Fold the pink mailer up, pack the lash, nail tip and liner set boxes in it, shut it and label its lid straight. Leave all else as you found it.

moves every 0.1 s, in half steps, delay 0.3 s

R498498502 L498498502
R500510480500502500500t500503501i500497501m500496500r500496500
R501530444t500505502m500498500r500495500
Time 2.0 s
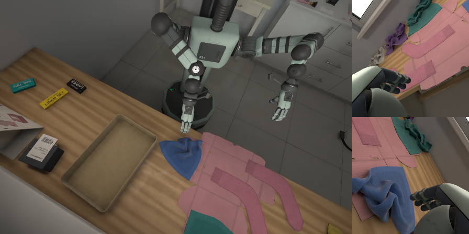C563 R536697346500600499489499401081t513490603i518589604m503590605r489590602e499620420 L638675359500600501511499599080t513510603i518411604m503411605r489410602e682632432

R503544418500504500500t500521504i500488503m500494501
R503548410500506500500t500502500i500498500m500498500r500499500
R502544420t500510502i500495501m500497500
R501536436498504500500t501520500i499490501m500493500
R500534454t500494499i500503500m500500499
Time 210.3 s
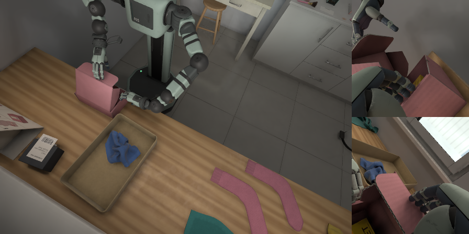C563 R432680404507597476489477403081t512491604i518585605m504588604r489587603e399600486 L458714385449583522575556464050t512492605i517429605m503429605r489429602e546658409

R493544485527500486500m498504501r500496500
R495536482521500490500
R499524492502500500500i500499500 Lm500510499
R500518500481500511500
R498514502473500514500
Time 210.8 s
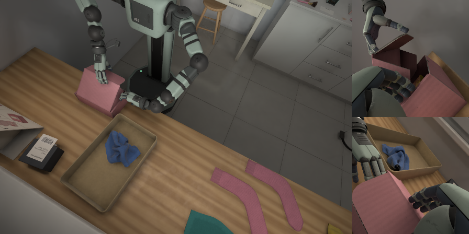C563 R433690403519598501488503401075t513496605i517583605m504583606r489585603e397606480 L458714385449583522575556464050t512492605i517429605m504430605r489429602e546658409

R496512502471500514500t500501500m500501500
R496510502471500514500t500504500i500499500r500496500
R496508502473500514500
R496506502473500514500t499504500
R498506502475500512500t499509501i500494501m500497500r500497500
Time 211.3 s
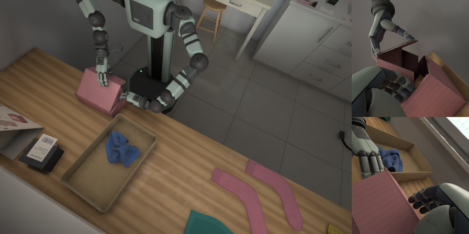C563 R432694403508597479489480403074t513497605i517582605m503583606r489583603e399606478 L458714385449583522575556464049t512492605i517429605m503430605r489429602e546658409

R498504502483500507500t500527499i500483501m500491500
Rt502544492i500473499m500485499 Lm500509499
Rt502539492i500476499m500488499r500498500
Rt501526491i500476495m500485498r500497500
Rt499513494i500478495m500486498r500494500
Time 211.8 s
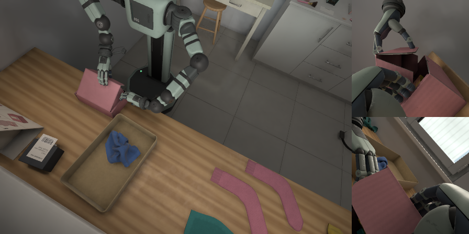C563 R432695402500593463491463408045t514517605i518572606m503576606r489578603e401607476 L458714385449583522575556464049t512492605i517429605m503430605r489429602e546658409

R498502500498500502500t499505498i500487498m500494499r500496500
R496504500487500507500t499499501i500502501m500505501r500501500 Lm501509499
R496508500479500512500t499499501i500507501m500511501r500505500
R494508498477500514500t499498501i500508501
R492508497475500512500t499503500i500502500m500502500r500499500
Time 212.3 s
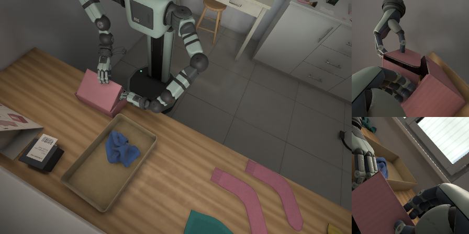C563 R432695402498591459492459409019t516530602i518561605m503562604r490573603e402608475 L458714385449583522575556464050t512492605i517429605m503429605r489429602e546658409

R494508498477500512500t498503500r500499500
R494508496479500510500t498501500i500501500m500501500r500501500
R495508494481500511500t497496500i500506500m500506500r500506500
R493508493483502509500t497495500m500505500r500505500
R494510496485502507500m500502500r500502500 Lm500509500
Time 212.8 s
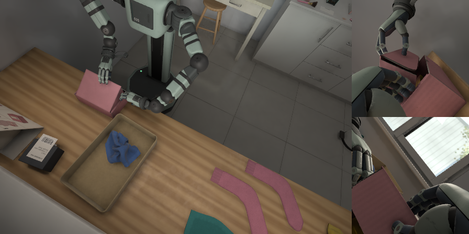C563 R431696401489580442498441419027t517529603i518567606m503569605r489576603e405612470 L458714385449583522575556465050t512492605i517429605m503429605r489429602e546658409

R496514500490500505500t497497500i500502500m500499500r500499500
R498522504494500504500t497499500m500498500r500498500
R500528506494500504500m500497500r500497500
R501530508490500505500t496497501i499502500m500500501r500501499
R501528508490500505500t495482501i499496499m500499501r500493499
